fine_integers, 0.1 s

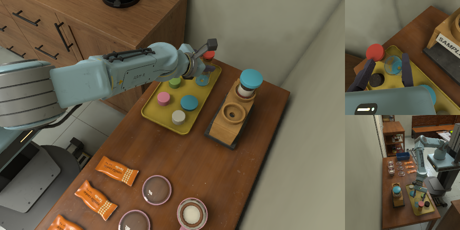R 571 583 106, 48 71 -51, 84 -55 2, 61. Camera 705 91 661, -23 44 -87, 86 51 3
57127,58300,10555,-20967,-11513,-12174,6096

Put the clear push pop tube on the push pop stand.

56967,58418,9354,-20964,-11523,-12172,6099
